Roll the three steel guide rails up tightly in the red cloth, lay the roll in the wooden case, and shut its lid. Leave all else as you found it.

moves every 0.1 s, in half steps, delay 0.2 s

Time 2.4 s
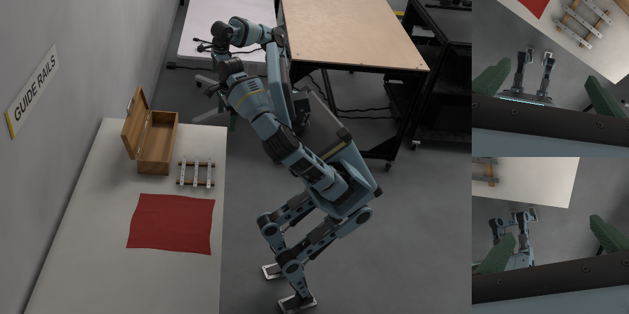C539 R504754691500600501465499594110e561724735 L513744601500600501465499594110e556726548

hold
R500496500e494502505 L500496500
R501488502e484506512 L501486502e504486502
R501476502e480500516 L503474500e508474504
R503464500e478488515 L503464500e509464505
R502454499e482478509 L502454499e509458508
R500446500e485470504 L500446500e510454515
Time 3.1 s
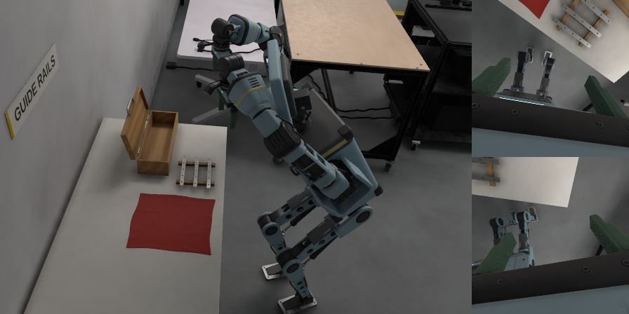C539 R504751691500600501465499594110e559724737 L513741601500600501465499594110e557723549

R500452500500500500500e490468503 L500452500498500501500e510456513
R500458500e495468504 L501458502e508458507
R500460500e497466502 L500460500e507460505
R500458500e497464502 L498458501e508458507
R500454500e498462501 L498454501e509456508
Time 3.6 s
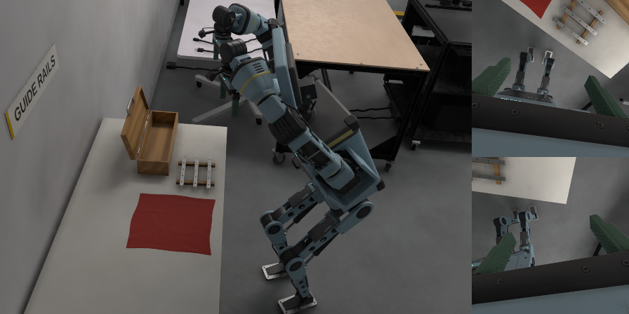C539 R504737691500600501465499594110e555716738 L513727601499600500465499594110e560712552

R500456500498500501500e498460501 L500454500e508456507
R500456500e500460503 L502456499e508456504
R500456500e498458501 L500456500e509456505
R500454500e499456498 L500454500501500502500e509454508
R500458500e500460500 L500458500e508458507
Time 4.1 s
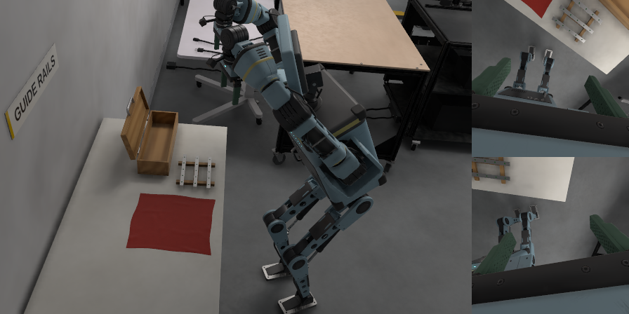C539 R504725691499600500465499594110e554706738 L513715601499600500465500594110e562700554

R500462500e500460500 L500460500e505462506
R500462500e498460501 L500462500e505462506
R500462500e498460501 L499462498e506460508
R499468498e498460501 L497470500e504464505
R497480500502500499500e498464504 L497480500499500498500e502468499
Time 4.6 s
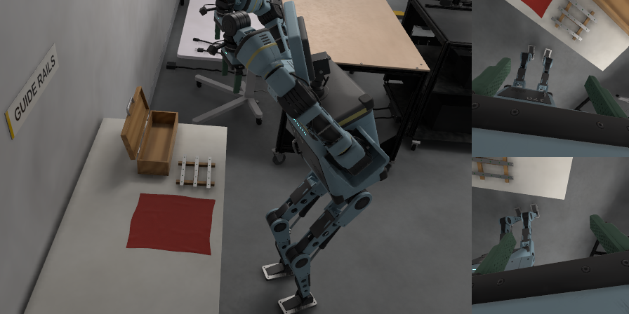C539 R504713691499600500465499594110e554694738 L513703601499600501465499594110e564688556

R496494498e495482504 L496494498500500497500e498484497
L496502498e499496498
hold
hold
hold
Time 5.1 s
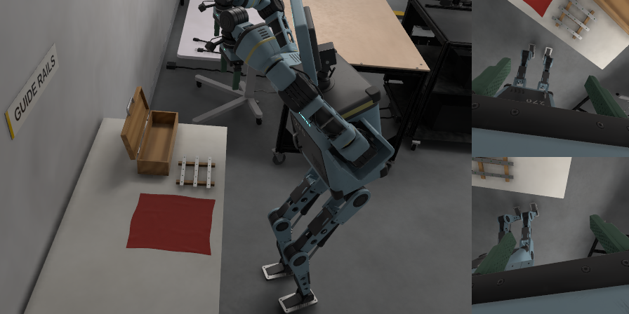C539 R503711691500600501465499594110e553688739 L512701600501600501465499594110e564682556

R501498502
B501502498
B504506495
B508510490
B512515484
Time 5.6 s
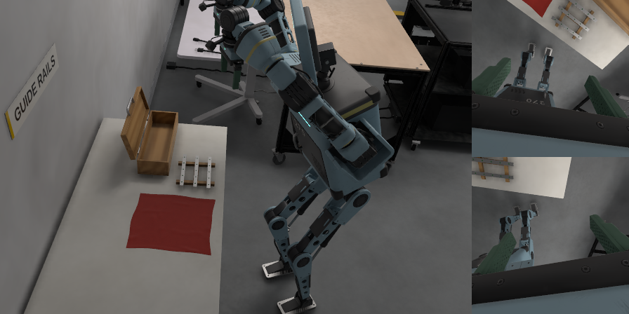C539 R504710691500600501465499594110e554688739 L512700601500600501466499594110e564682556

B516520479
B519525475
B522528472
B524531469
B526533467
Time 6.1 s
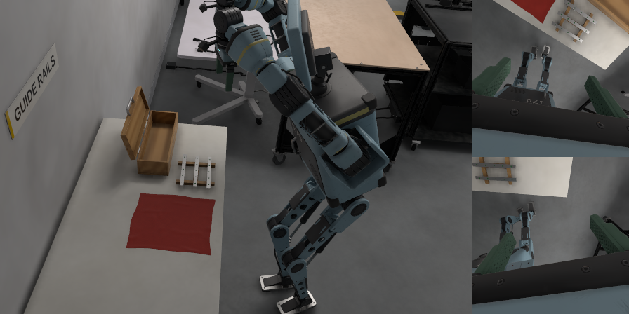C539 R505710687500600501472499596110e558688732 L507700596500600501473499596110e556682549

B527535465
B528536464
B528536463
B528535464
B527534465
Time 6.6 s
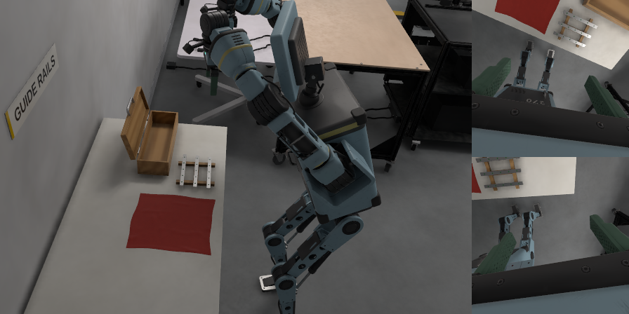C539 R506710678500600501485499599110e564688717 L496700588500600501485499599110e539682535

B525532467
B523530469
B521527473
B518523476
B515519481
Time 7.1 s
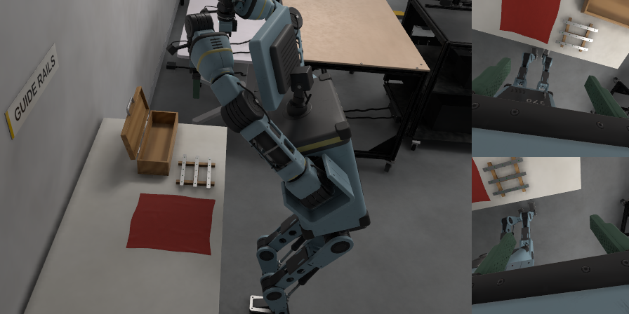C539 R506710671500600501498499600110e569688701 L485700582500600501498499600110e521682524

B511515485
B507510490
hold
hold
hold
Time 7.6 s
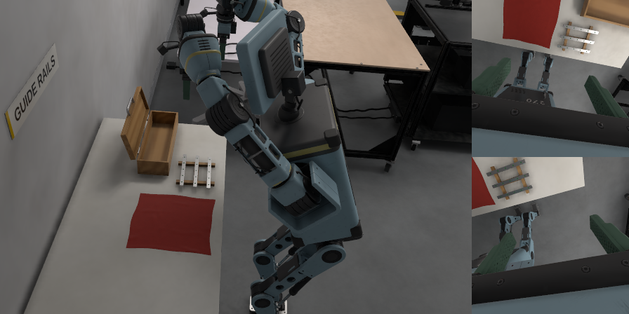C539 R506710667500600501504499600110e570688693 L479700580501600501504499600110e511682520

hold
hold
hold
hold
R502504506500504500500
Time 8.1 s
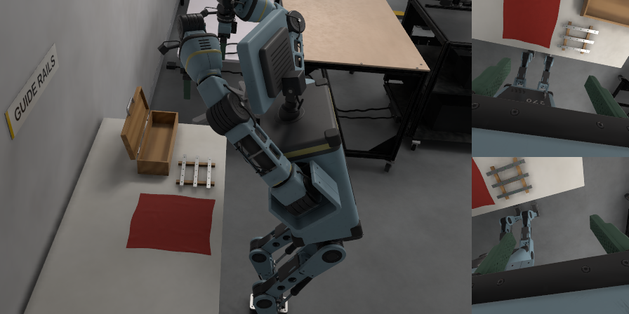C539 R506710667500600501503499600110e570688693 L480700580500600501504499600110e511682520

R503508513498508501500
R503514520497512500500
R506520526496516501500
R508526532496520501500e519526518
R510532535496524501500e522530518
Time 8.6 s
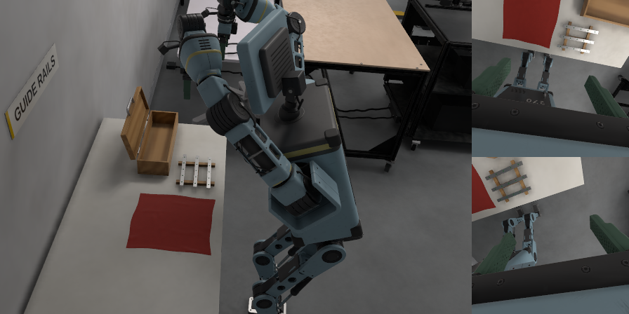C539 R506712671500600500511500599110e571690694 L480700580500600501504499600110e511682520

R509540537493528501500e520538522
R507548538492530499500e518548526
R505556535492532499500e514554527
R504564530490532497500e511562527
R500572523489532496500e508568527
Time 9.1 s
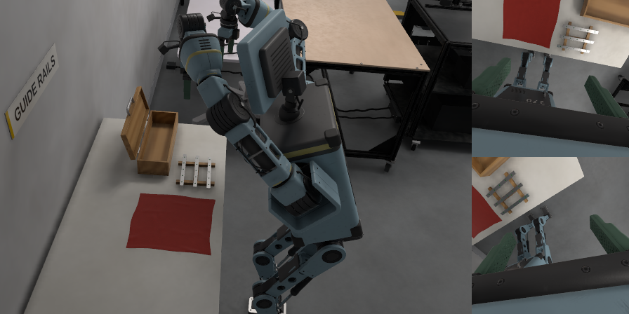C539 R509723680499600493535507594110e576700700 L480700580500600501504499600110e511682520

R496578514489532496500e501572524
R491580505489532496500
R484582492489530493500
R477582480490530490500e474572513
R471580467490530490500e462574510
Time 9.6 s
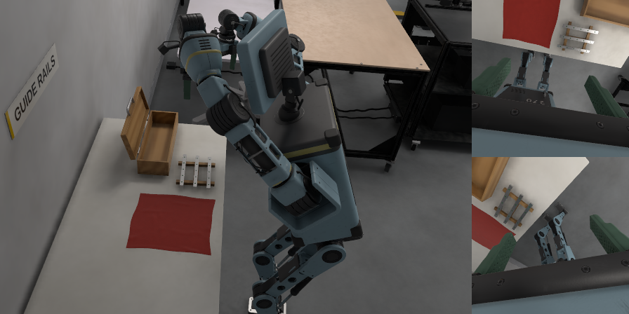C539 R508744684498599483561514578110e577720707 L480700580500600501504499600110e511682520

R465576453490528490500e455576505
R464570442491528489500e449566500
R462564433494528487500e441558493
R461554426497528487500e434552488
R462546420498528488500e429542482
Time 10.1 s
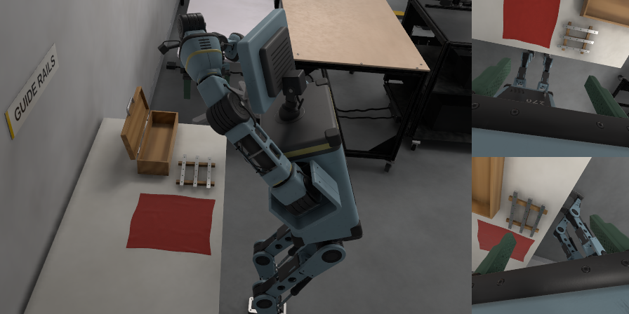C539 R499764672502597475581513557110e567739709 L480700580500600501504499600110e511682519

R464542416501526489500e430532479
R467534414504524489500e427522476
R471528416505524491500e430512474
R477524416509522493500e429506469
R479518419512520496500e431498468
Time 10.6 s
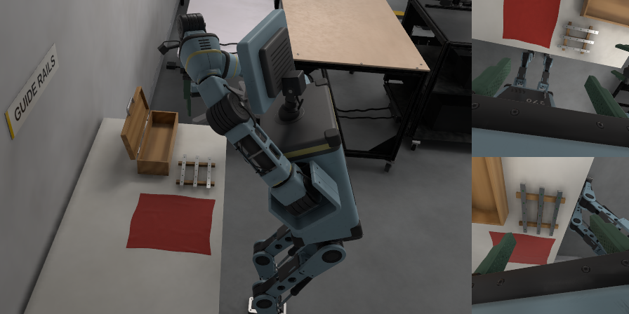C539 R489776650506597475594503535110e548749704 L480700580500600501504499600110e511682520

R483514424513518497500e435492467
R488512433512518498500e444488468
R490510439513516500500e447484468
R493510447514514502500e452482469
R495506453512514503500e459480471
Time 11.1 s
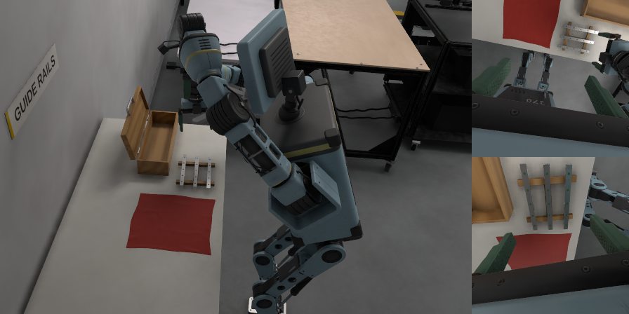C539 R484780630506599485598497518110e529749696 L480700580500600501504499600110e511682520

R496504460511512504500e466478473
R498506468511510504500e470482475
R499502476509508505500e477482480
R501504482507508502500e482486484
R499502486504506502500e487490490
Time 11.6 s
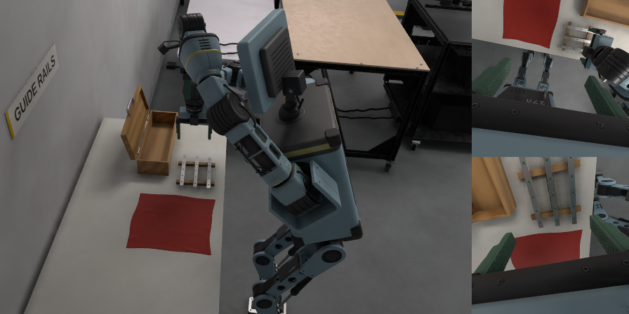C539 R483782619502600497600499506110e518743688 L480700580500600501504499600110e511682519

R498500491502504503500e491492492
hold
hold
hold
R500506500 L503514490500494500500
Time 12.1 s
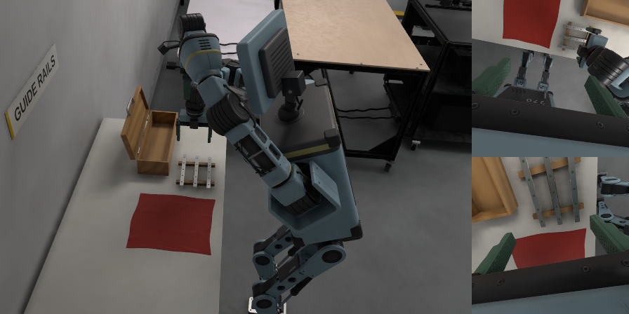C539 R483782616500600500600500502110e515741685 L480700580500600501504499600110e511682520

R498512501 L504528479502488499500
R500528500502498499500 L504548461502480499500
R500544500 L506564447500472497500
R500562500 L508576440502466496500
R500572500 L510580438503464498500e486518402
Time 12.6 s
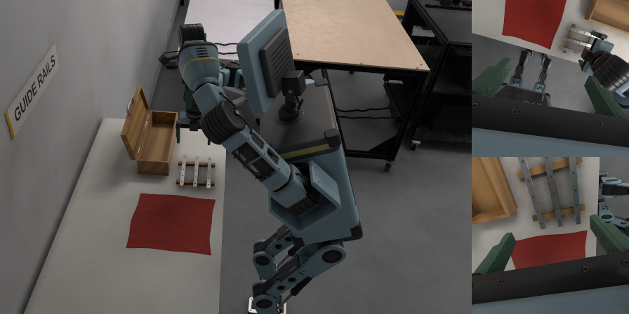C539 R483787616500600500600500503110e515742685 L481708574500600501492499600110e507683510

R501570502 L511580437503464498500e494518405
R501560502 L513580436502464496500e497524413
R500546500 L512582434502464496500e499528419
R499528498 L510580436500464497500e505528422
R499512498 L513578436500464497500e509528424
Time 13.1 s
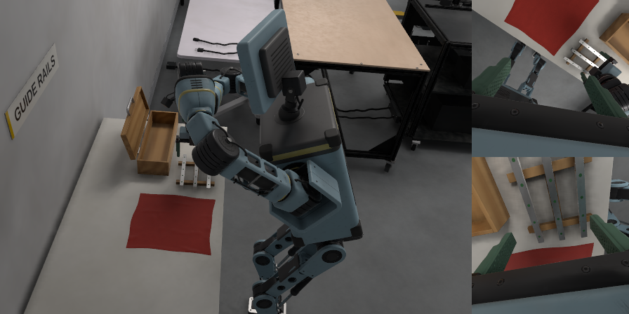C539 R483804617501600500600499503110e517750685 L483729557502600504459497591110e504689485

R503506500 L513580436502464496500e511532427
L511578437503466498500e515532429
L511580437503466498500
L511578437500464497500
L510580436500464497500
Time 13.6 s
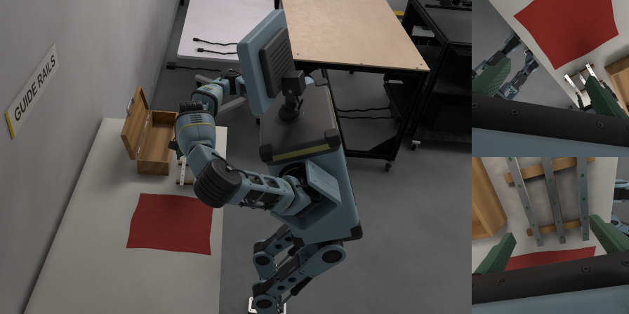C539 R483806616500600500600500503110e517752685 L486751540503600507431497573110e506697464

L511580437500464497500e525538439
L511578437503464498500e531538439
L511578437503464498500e532544444
L511580437500464497500e533544445
L513580436500464497500
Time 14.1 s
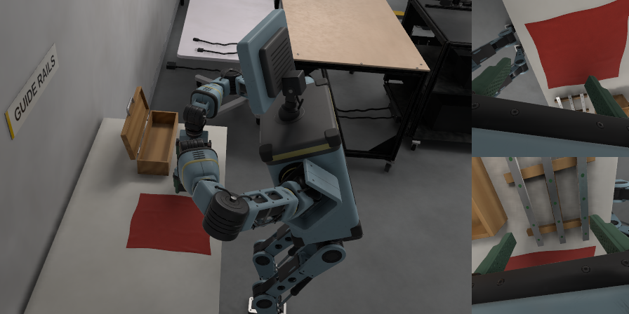C539 R483806616500600500600500503110e517752685 L488773523502599510411498545110e512708447

L510576438502466499500
L511578440502466499500
L510570446500470497500
L508552458500476497500
L504534473500484500500
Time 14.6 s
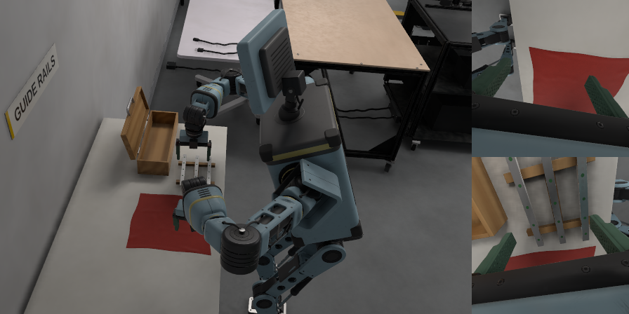C539 R483806616500600500600500503110e517752685 L491794506501599512401499513110e522722433

L503516488
L500504497500498500500
hold
hold
hold
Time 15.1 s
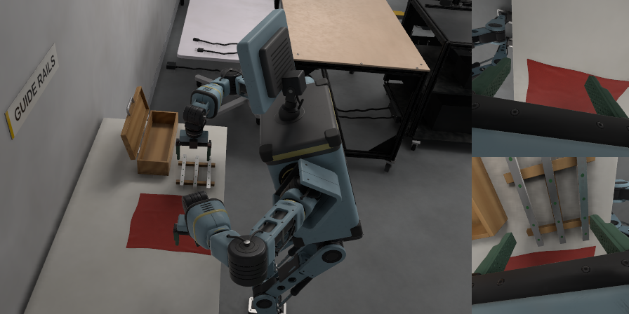C539 R483806616500600500600500503110e517752685 L492801501500599512400500503110e528727429

R492510503500500500489
R487520506500500500472
R482526509
R477530510500500500472
R476534511
R474534513500500500478
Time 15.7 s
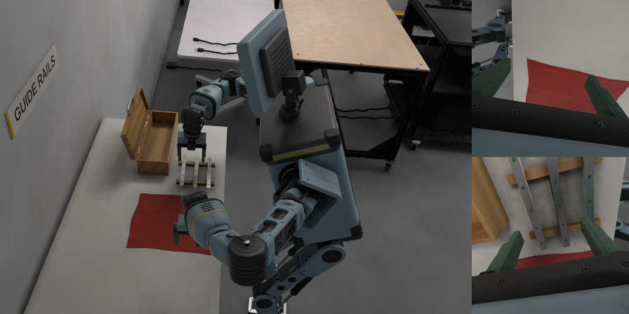C539 R480810618500600500600500503082e517753685 L492801501501599512400500503110e527727429

R474532513
R476534511500500500490
R483536508
R489536506
R496532501
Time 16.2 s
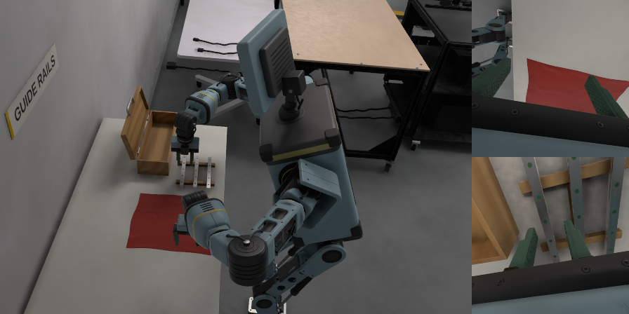C539 R473819621501600500600499503040e517757684 L492801501501599512400500503110e527727429

R498526501
R500514500
hold
hold
R500500500500500500460
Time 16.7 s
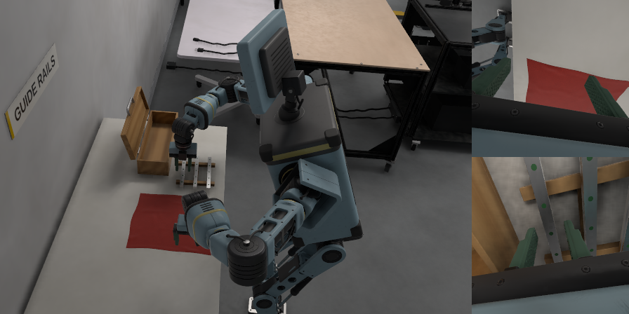C539 R472827622501600500600499503040e517760683 L492801501501599512400500503110e527727429

hold
hold
hold
hold
hold
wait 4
